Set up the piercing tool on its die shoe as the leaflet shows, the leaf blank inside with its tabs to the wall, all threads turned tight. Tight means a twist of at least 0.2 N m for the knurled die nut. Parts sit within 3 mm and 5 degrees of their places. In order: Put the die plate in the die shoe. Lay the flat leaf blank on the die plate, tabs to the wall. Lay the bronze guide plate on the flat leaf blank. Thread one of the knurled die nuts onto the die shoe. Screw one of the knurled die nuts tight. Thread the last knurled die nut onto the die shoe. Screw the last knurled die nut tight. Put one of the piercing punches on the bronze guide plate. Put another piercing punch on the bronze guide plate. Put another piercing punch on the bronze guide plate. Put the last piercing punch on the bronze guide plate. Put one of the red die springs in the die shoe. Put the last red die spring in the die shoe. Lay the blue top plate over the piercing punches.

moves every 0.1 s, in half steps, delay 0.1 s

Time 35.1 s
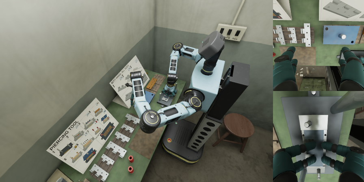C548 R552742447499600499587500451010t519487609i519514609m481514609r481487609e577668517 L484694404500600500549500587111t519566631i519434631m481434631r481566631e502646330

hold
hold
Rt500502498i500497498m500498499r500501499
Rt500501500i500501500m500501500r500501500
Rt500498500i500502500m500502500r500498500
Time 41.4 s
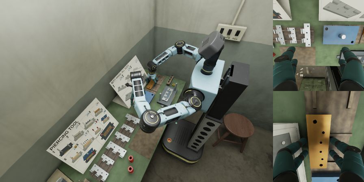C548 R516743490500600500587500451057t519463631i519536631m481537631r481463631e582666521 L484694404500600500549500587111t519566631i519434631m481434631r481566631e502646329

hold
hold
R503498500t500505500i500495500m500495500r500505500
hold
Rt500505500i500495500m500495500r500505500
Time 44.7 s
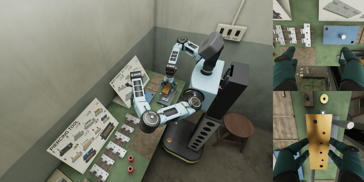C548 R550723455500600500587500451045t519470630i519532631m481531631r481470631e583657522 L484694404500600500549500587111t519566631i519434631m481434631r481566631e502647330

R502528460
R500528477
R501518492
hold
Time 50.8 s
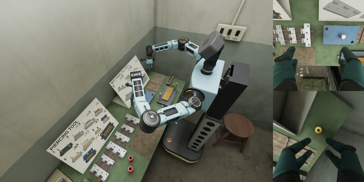C548 R512728531500600500499500600036t519474631i519525631m481526631r481474631e588660525 L484694404500600500549500587111t519566631i519434631m481434631r481566631e502646329

R489546499
R484562499
R487566500
R492562499
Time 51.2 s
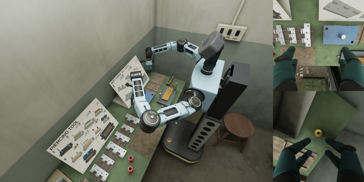C548 R510734531500600500499500600036t519474631i519525631m481526631r481474631e585663523 L484694404500600500549500587111t519566631i519434631m481434631r481566631e502646329

R496552498
R499542498
R502526499
hold
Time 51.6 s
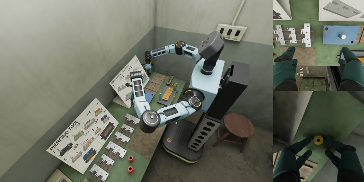C548 R509744531501600500500500600036t519474631i519525631m481526631r481474631e582668521 L484694404500600500549500587111t519566631i519434631m481434631r481566631e502646329

hold
hold
hold
Rt500511500i500495500m500490500r500505500
hold
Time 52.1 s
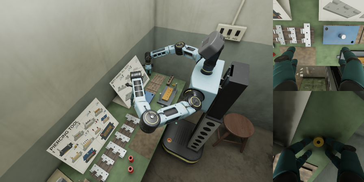C548 R509745530500600500499500600035t519474631i519525631m481525631r481474631e582669521 L484694404500600500549500587111t519566631i519434631m481434631r481566631e502646329

Rt500506500i500495500m500495500r500505500
Ri500494500m500496500r500505500
Ri500499500r500505500
Rt500502499i500498499m500499499r500501499
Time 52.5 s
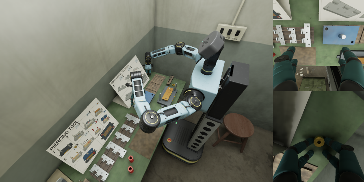C548 R509745531500600500499500600023t519481631i519521632m481517631r481480631e582669521 L484694404500600500549500587111t519566631i519434631m481434631r481566631e502646329

Rt500514495i500482493m500483493r500517493
Rt500524489i500467483m500469483r500530484
R502492499t500527486i500460476m500465477r500535478
R502480499t500524488i500463478m500478485r500522486
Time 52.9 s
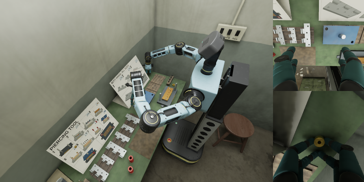C548 R509745531500600500499500600019t519485630i519520631m481504626r481494626e582669521 L484694404500600500549500587111t519566631i519434631m481434631r481566631e502646329

R503456498t500521490i500465481m500481488r500519489
R505428496t500519492i500467484m500483491r500517491
R506400495t500518492i500469485m500485491r500515492
R513378490500498500500t500518493i500470486m500486492r500514493
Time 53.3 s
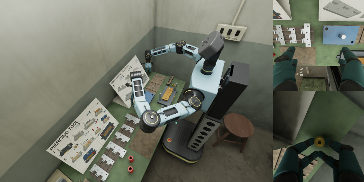C548 R509738530500600500499500600019t519485630i519520631m481504626r481493627e583666522 L484694404500600500549500587111t519566631i519434631m481434631r481566631e502646329

R519368483500496500500t500517493i500472487m500487493r500513493e524442515
R529364475500492500500t500516494i500473488m500488494r500512494e531436514
R542374460499490498500t500515494i500474489m500490494r500511495
R556386445499486498500t500514495i500476490m500491495r500509496
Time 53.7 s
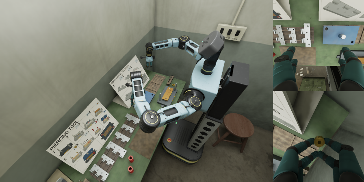C548 R512716527499600501496499600019t519485630i519520631m481504627r481493627e588657525 L484694404500600500549500587111t519566631i519434631m481434631r481566631e502646329

R571408428499480498500t500513495i500477491m500492496r500508496
R584436416499476498500i500478491m500493496
R594462406499474498500t500512496i500479492m500493497r500507497
R599478399498474497500m500494497r500506497
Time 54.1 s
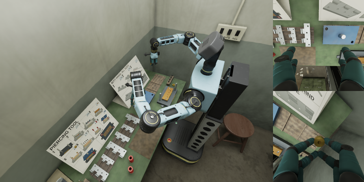C548 R523702516499600501485499599019t519484630i519520631m481505627r481493627e598650528 L484694404500600500549500587111t519566631i519434631m481434631r481566631e502647330

R599486396498472497500i500480492
R598488395498472497500t500512496i500481493m500495497r500505498
R594488393498470497500t500511496i500482493m500496498r500504498e535494506
R591488388498468497500i500483494e522488503
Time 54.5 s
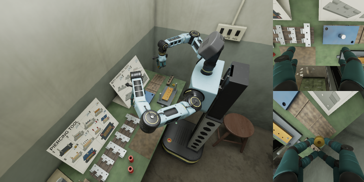C548 R539700499499600501470499595020t519484631i519520631m481505627r481493627e608650531 L484694404500600500549500587111t519566631i519434631m481434631r481566631e502647330

R581488382499466498500t500510497m500497499r500503499
R572488377499462498500
R556486372498460497500i500484494r500503499
R536484369498456497500t500509497m500498499r500502499
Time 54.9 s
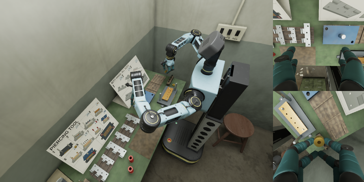C548 R552698480498600501452498588020t519484631i519520631m481505627r481492627e610647531 L485694404500600500549500587111t519566631i519434631m481434631r481566631e502646330

R516484377498458497500i500486495m500499499r500501499
R501486393499464498500t500508497i500487496m500500499r500499500e408468462
R492490418497472500500t500507497i500488496m500501500
R491494442497480500500i500487496m500499500
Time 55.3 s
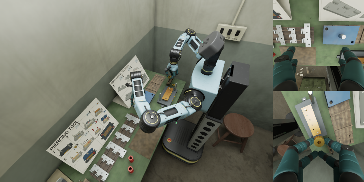C548 R554695460499600501433499574020t519484631i519520631m481506627r481491628e596642526 L484694404500600500549500587111t519566631i519434631m481434631r481566631e502646330

R487498447497480500500t500509497i500485495m500498499r500503499
R480506437497476500500t500512496i500481493m500493497r500507497
R472526423498470501500t500513495i500478491m500491496r500509496
R467556414498468501500m500492496
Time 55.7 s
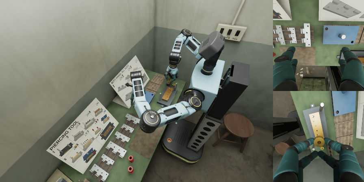C548 R552695451500600500424500565020t519484631i519520631m481505627r481492627e586640520 L485694404500600500549500587111t519566631i519434631m481434631r481566631e502646330

R469588420498472501500i500480492m500494497r500506497e417530440
R477612437498478501500t500511496i500481493m500495498e431542449
R487622460498484501500r500505498
R495620476m500496498
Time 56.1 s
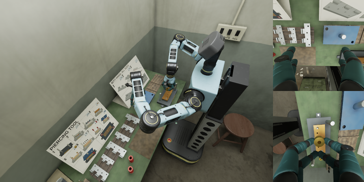C548 R546710438501600501415500553020t519484631i519520631m481505627r481493627e571644511 L484694403500600500549500587111t519566631i519434631m481434631r481566631e502646330

R500602490i500482493r500504498
R502576496
R503548498500498503500
R503524500
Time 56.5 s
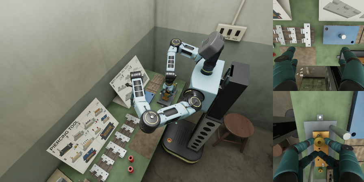C548 R546726436500600500414500551020t519484631i519520631m481505627r481492627e566652507 L484694404500600500549500587111t519566631i519434631m481434631r481566631e502646330

R503510500
hold
R503500500498500501500
hold
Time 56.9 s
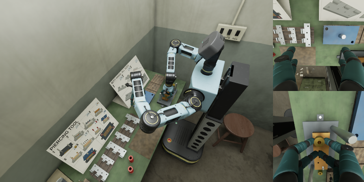C548 R546728436500600500413500550020t519484631i519520631m481505627r481492627e566654507 L484694404500600500549500587111t519566631i519434631m481434631r481566631e502646330

hold
R504500502
R507502502
R507508502
R506512501
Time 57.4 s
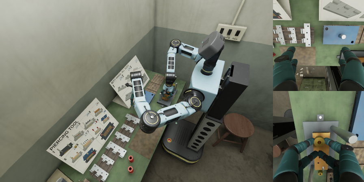C548 R546728436499600500413500550020t519484631i519520631m481505627r481492627e566654507 L484694404500600500549500587111t519566631i519434631m481434631r481566631e502646330

R503514500499500498500
R503514500
R503510500
R503506500
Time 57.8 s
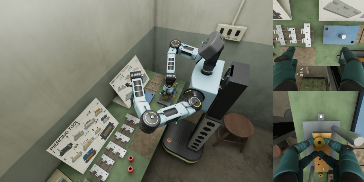C548 R546731436500600499413500550020t519484631i519520631m481505627r481492627e566655507 L484694404500600500549500587111t519566631i519434631m481434631r481566631e502646330

hold
hold
R501500502t500518492i500471486m500486491r500515492
R500498503500508500500t500527485i500459473m500474480r500527481
R506498498500548500500t500530483i500455469m500470477r500531477
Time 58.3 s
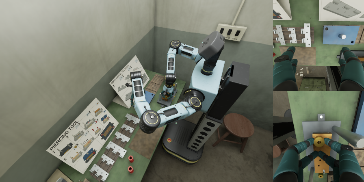C548 R546731436500600499413500550019t519484631i519519631m481504626r481493627e566655507 L484694404500600500549500587111t519566631i519434631m481434631r481566631e502646330

R511498491500596500500t500531482m500471477
R513498487500632500500
R512498483500648500500
R507498480500654500500e488510484
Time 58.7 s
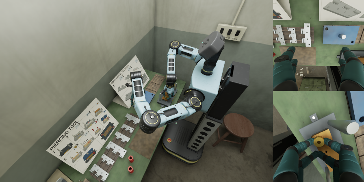C548 R548731434500600499450501587018t519484631i519518630m481503626r481494627e566657507 L484694404500600500549500587111t519566631i519434631m481434631r481566631e502646330

R504498479500654500500e487508483
R499498478500654500500e485506481
R494498479500654500500
R489498483500656500500
